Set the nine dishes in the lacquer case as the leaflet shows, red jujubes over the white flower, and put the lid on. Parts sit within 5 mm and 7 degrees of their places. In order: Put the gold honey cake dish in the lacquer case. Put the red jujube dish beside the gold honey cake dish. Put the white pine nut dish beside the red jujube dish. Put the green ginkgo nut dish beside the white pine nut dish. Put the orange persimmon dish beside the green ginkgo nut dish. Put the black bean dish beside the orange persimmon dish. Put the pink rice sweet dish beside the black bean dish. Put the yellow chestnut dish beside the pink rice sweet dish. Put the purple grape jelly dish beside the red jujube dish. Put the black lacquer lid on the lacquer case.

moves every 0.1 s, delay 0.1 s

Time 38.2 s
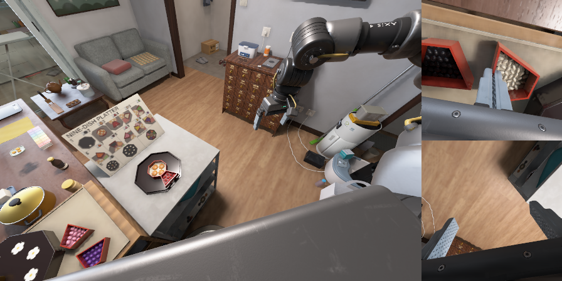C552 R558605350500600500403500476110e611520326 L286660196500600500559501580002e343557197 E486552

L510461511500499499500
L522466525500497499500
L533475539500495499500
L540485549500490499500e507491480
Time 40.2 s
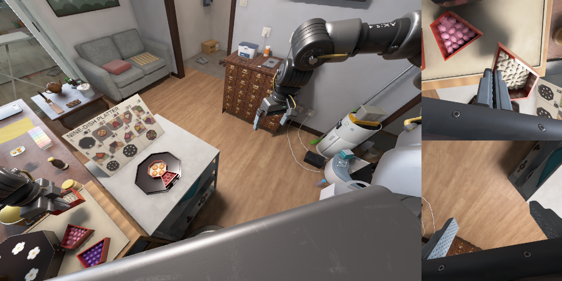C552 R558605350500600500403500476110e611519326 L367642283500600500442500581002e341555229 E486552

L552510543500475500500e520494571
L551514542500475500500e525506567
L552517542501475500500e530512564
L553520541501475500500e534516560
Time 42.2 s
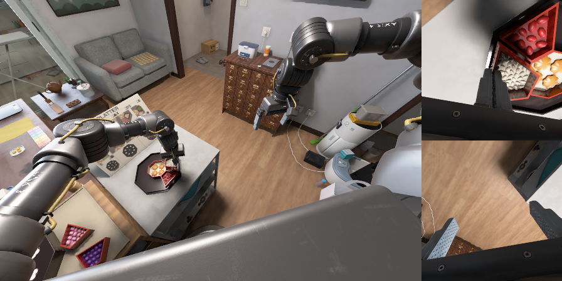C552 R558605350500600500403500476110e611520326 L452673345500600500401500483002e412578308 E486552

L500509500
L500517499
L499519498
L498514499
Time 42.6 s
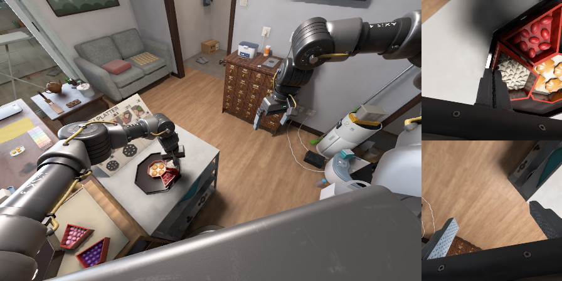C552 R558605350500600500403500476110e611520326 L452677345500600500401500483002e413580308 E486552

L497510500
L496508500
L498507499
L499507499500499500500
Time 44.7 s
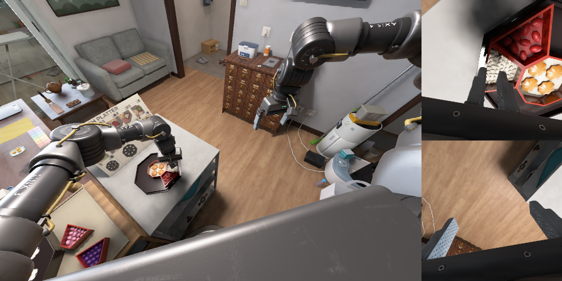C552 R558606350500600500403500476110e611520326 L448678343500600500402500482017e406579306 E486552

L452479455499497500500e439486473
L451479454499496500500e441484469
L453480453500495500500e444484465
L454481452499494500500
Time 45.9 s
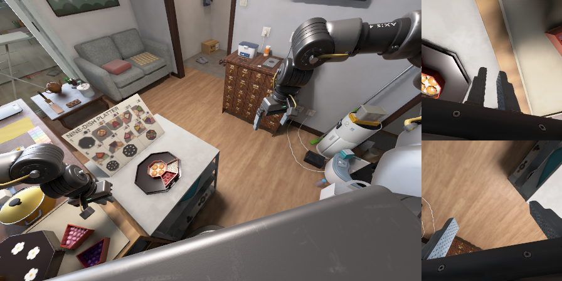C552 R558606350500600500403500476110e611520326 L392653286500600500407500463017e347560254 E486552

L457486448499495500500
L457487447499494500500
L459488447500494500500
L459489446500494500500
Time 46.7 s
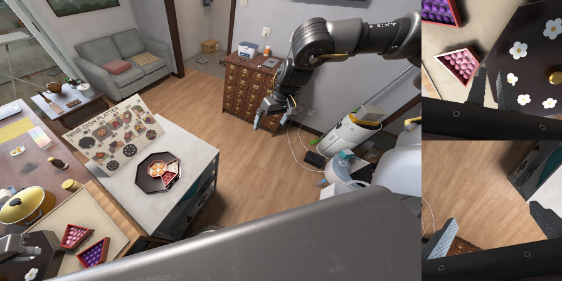C552 R558606350500600500403500476110e611520326 L359642243501600500414501449017e346553188 E486552

L460496443499495501500
L460498444500495501500
L462502444500494500500
L463505443500494500500
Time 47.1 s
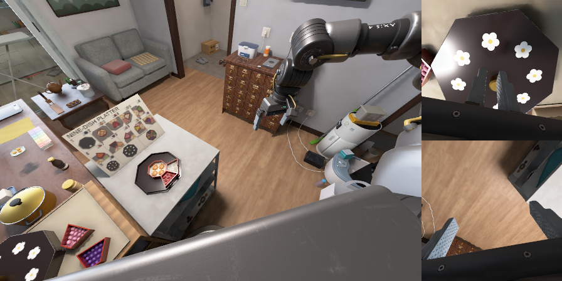C552 R558606350500600500403500476110e611521326 L343641220500600500418500442017e356544168 E486552

L464507443500494501500
L464509442500494501500e514499483
L465510442500495501500e510503488
L465510442500496500500e504504495
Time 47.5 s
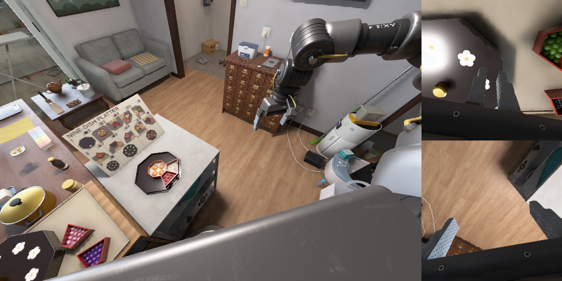C552 R558606350500600500403500476110e611521326 L328644196500600500424500436017e363541159 E486552

L467510443499497500500e500505499
L469511446e496507503
L475511457500499501500e494508506
L482509469e495508505
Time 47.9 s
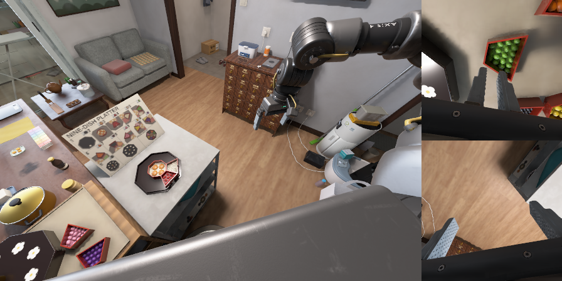C552 R558606350500600500403500476110e611520326 L315648173501600500426501432017e364543158 E486552

L491506484e497506503
hold
L500500500
hold
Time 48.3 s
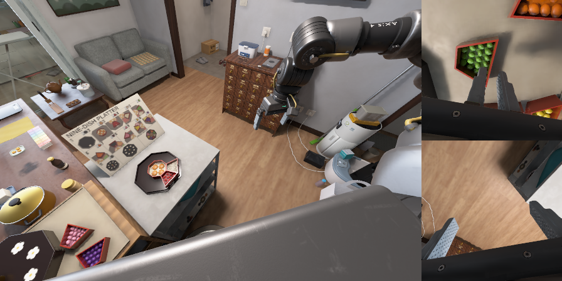C552 R558605350500600500403500476110e611520326 L310650164500600501427501432017e362545160 E486552

hold
L500506501
L500513501
L500520501
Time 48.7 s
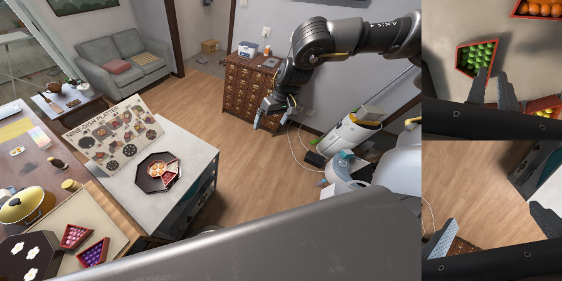C552 R558605350500600500403500476110e611520326 L310650164500600500427500432017e362545160 E486552

L500522501
L500519500
L501514500499500500483
L500508500
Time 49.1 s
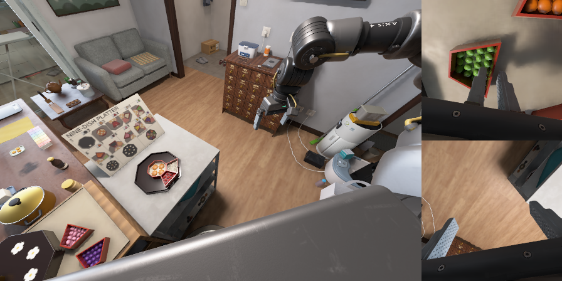C552 R558605350500600500403500476110e611520326 L310659165500600500427500432017e360551161 E486552

L500504500
hold
hold
hold
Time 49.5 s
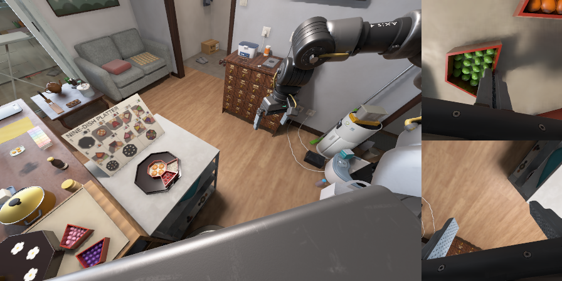C552 R558605350500600500403500476110e611520326 L310661165500600500427500432002e359552162 E486552

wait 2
L500489500
L500476501
L500465505
L501463514
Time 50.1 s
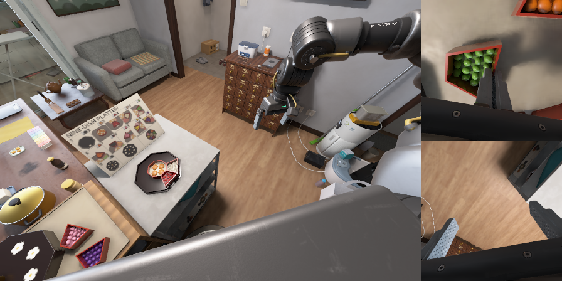C552 R558605350500600500403500476110e612520326 L310657165500600499427500432002e361549161 E486552

L502467533501502500500
L502475552501506500500
L502486564500510499500
L503493569500514499500
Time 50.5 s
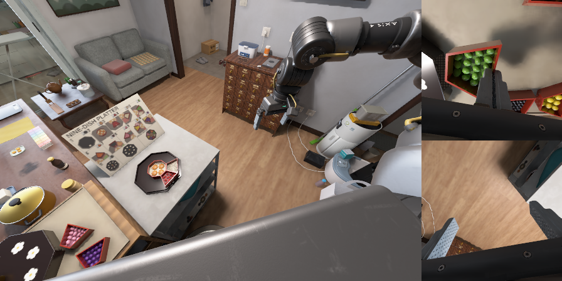C552 R558605350500600500403500476110e611520326 L310644177499600500425500434002e361541161 E486552

L505497569500519500500
L508498569500523500500e483507525
L511498568500526500500
L512498569501527500500
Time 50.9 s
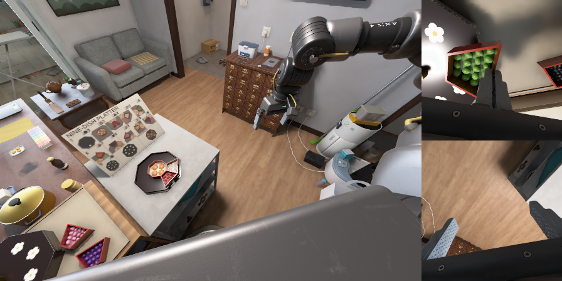C552 R558605350500600500403500476110e611520326 L313642204500600499411499455002e355541171 E486552

L514498567500527499500
L516499568500526499500
L518499567500526500500
L521499567500527500500
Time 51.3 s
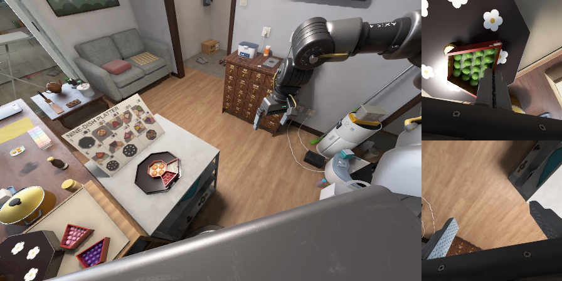C552 R558605350500600500403500476110e611520326 L318641232500600500400500491002e347546185 E486552

L524499566500527500500
L526499565500527500500
L528500563500527500500
L530500562500526500500
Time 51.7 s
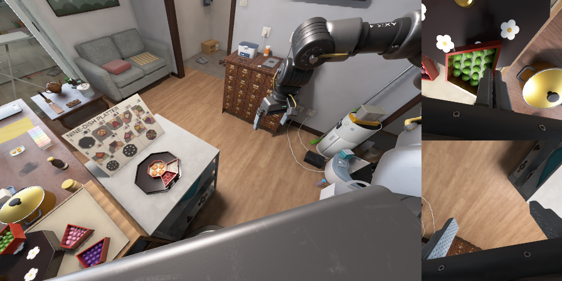C552 R558605350500600500403500476110e611520326 L325641255500600500403500524002e342553204 E486552

L533503561500526500500e498512556
L535506559500526500500e502505556
L537508558501527500500e504497559
L539511556500526499500e509493559
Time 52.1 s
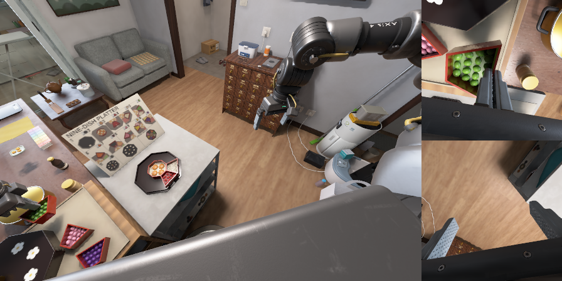C552 R558605350500600500403500476110e611520326 L339642283500600500421500562002e341559226 E486552

L540512554500526500500e513491561
L543512553500527500500e518495561
L544513550501527500500e520503555
L547513549501526500500e524507553
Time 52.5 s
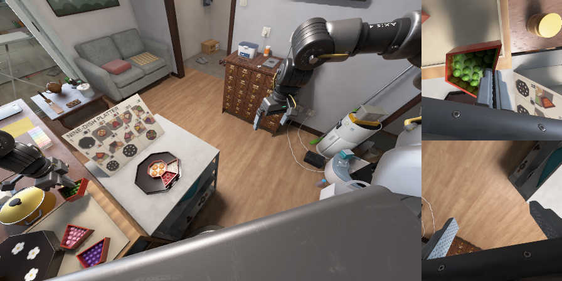C552 R558606350500600500403500476110e611521326 L355647306500600499449500586002e345557251 E486552

L548514547500526500500e529508553
L550512546500527500500
L552515543500527500500
L553515541501526500500
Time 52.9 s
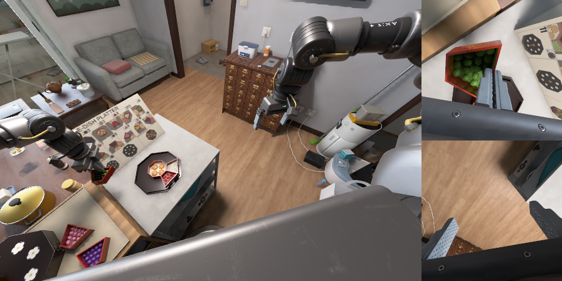C552 R558605350500600500403500476110e611520326 L372652323500600500480500598002e357559273 E486552

L555516540500527500500
L555516538500526500500
L556516537501526500500
L557516535501525500500e556508538
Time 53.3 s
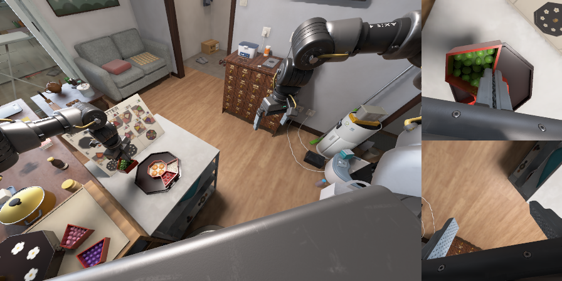C552 R558606350500600500403500476110e611520326 L396659342500600499522501598002e375564292 E486552

L558516533501522500500
L558516532500518500500
L558517529500513500500
L556517527501508500500
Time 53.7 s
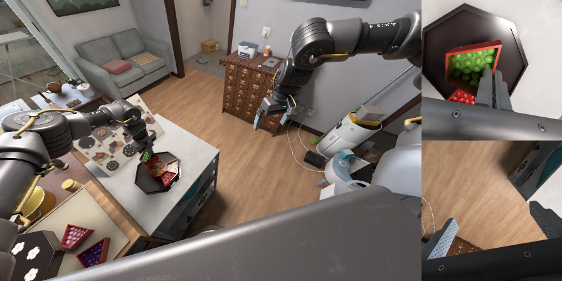C552 R558606350500600500403500476110e611520326 L419666356500600500551500586002e399568306 E486552

L545515520501504500500
L532513514
L516507507
hold
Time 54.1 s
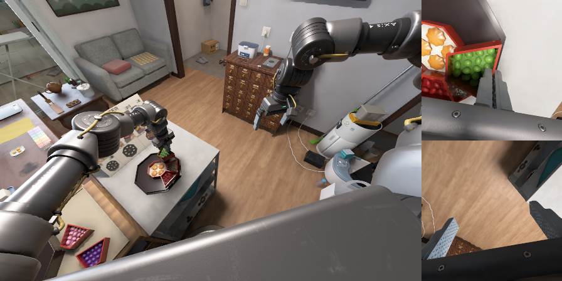C552 R558606350500600500403500476110e611520326 L438672364500600500558500581002e424575311 E486552

hold
L499500500
hold
hold
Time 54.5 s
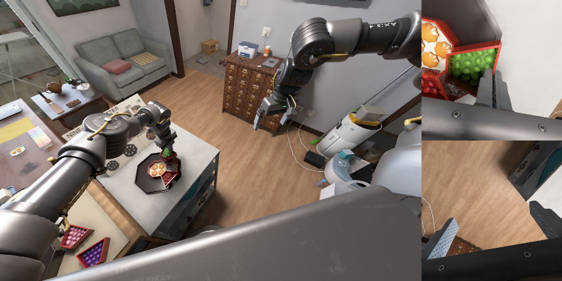C552 R558606350500600500403500476110e611520326 L440673365500600500558500581002e427576311 E486552

L501505499
L501510499
L501513499
L500512500
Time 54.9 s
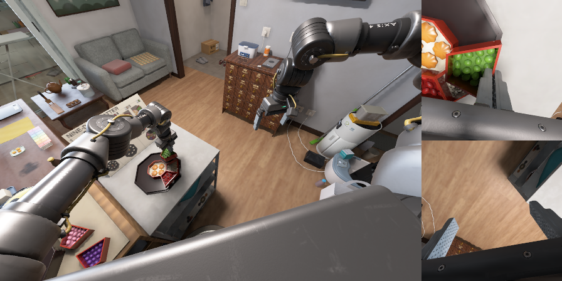C552 R558606350500600500403500476110e611520326 L440675365500600500558500582002e429578311 E486552

L499511499
L499510498
L498508497
L498507497
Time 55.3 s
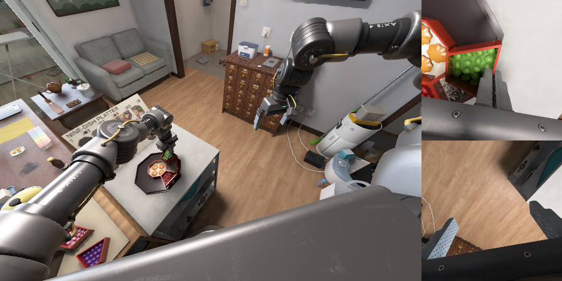C552 R558606350500600500403500476110e611520326 L440679365500600500558500582002e432582310 E486552

L498505499
L499506499
L500507499
L500508499
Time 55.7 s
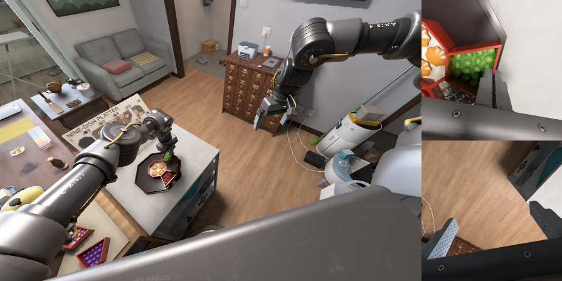C552 R558606350500600500403500476110e611520326 L439683364500600500558500582002e434584309 E486552

L500507500
L500505501
L500503500
hold
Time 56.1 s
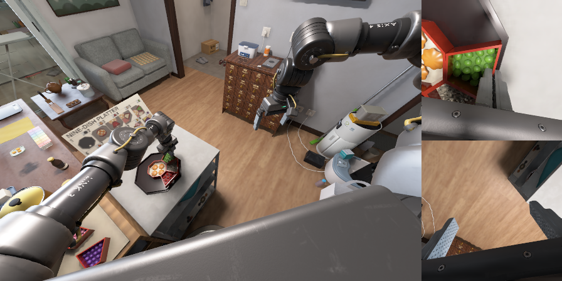C552 R558606350500600500403500476110e611520326 L439686364500600500558500582002e437587308 E486552

hold
hold
L500501500500500500515
hold
hold
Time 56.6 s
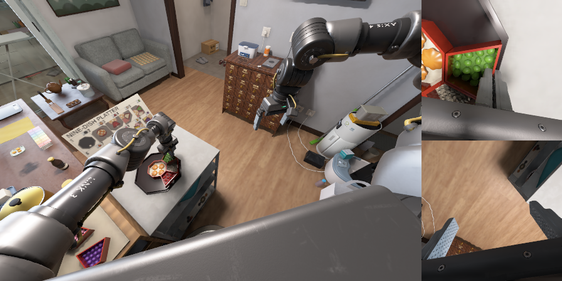C552 R558606350500600500403500476110e611520326 L439686364500600500558500582006e438588308 E486552

hold
L499495499
L499483499e477482507
L495475495e455471510
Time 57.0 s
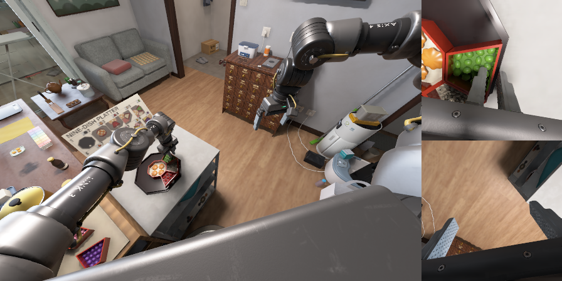C552 R558606350500600500403500476110e611520326 L439685364500600500558500582017e437587308 E486552

L488475486e438470506
L478479472
L469479461
L463480454499499499500
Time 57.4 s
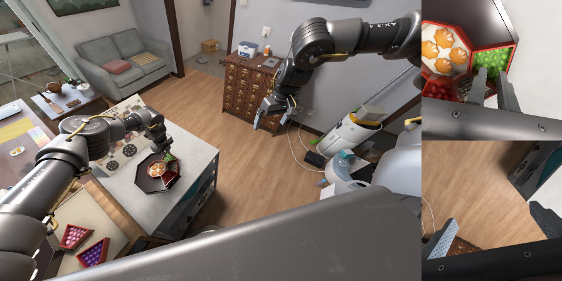C552 R558606350500600500403500476110e611520326 L433675357499600501558500582017e414576309 E486552

L460481449499498499500
L460482446499497500500
L461483445499497500500
L461483445499497500500
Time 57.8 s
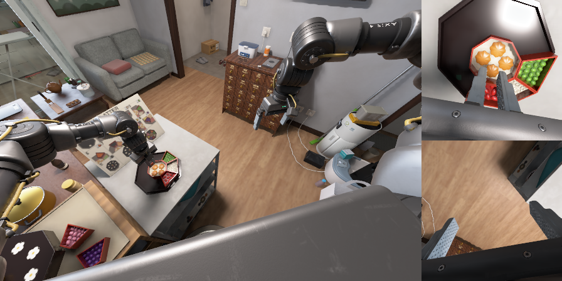C552 R558605350500600500403500476110e611520326 L420668340500600501556499583017e385570299 E486552

L461483445499497499500
L462484444498497499500e454485456
L461484443498497500500
L463484444499497500500
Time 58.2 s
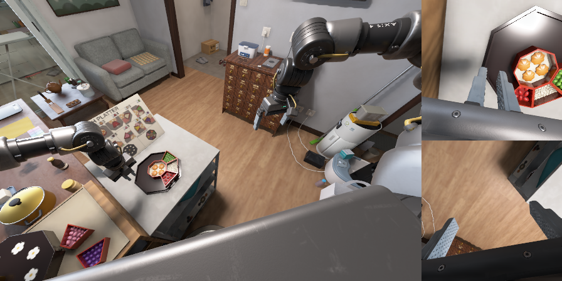C552 R558606350500600500403500476110e611521326 L403660315500600501552499585017e364565281 E486552

L464484443499497500500
L464484442499497500500
L465484443499497500500
L466485443499496500500
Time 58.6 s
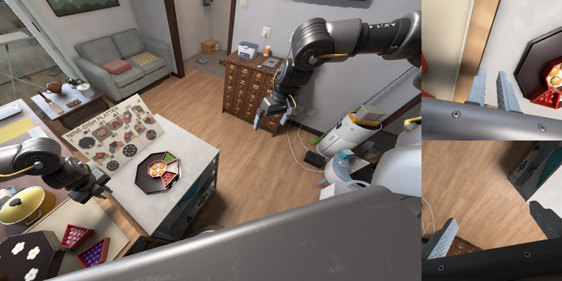C552 R558606350500600500403500476110e611521326 L388653292500600501549499587017e349559259 E486552

L466486442499497500500
L467487441499497500500
L468488441499497500500
L469489441499497500500
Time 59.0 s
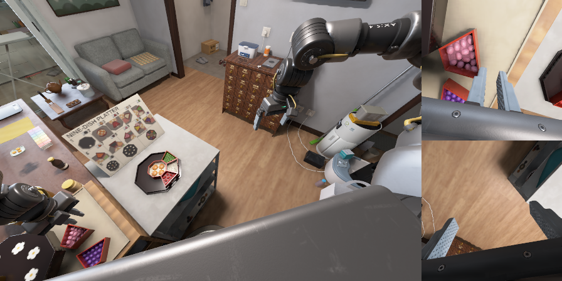C552 R558606350500600500403500476110e611521326 L375648269500600500545500589017e341556229 E486552

L469489441500497500500
L470489441500497500500
L470489439500497500500
Re500501500 L471491439499497500500e527482429
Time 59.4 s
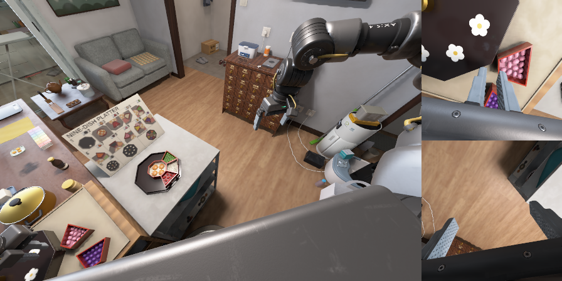C552 R558606350500600500403500476110e611521326 L362643245500600501541499591017e344554195 E486552

L471493438499496500500e529470439
L471495438499497500500
L472498439500497500500
L473502437500497501500
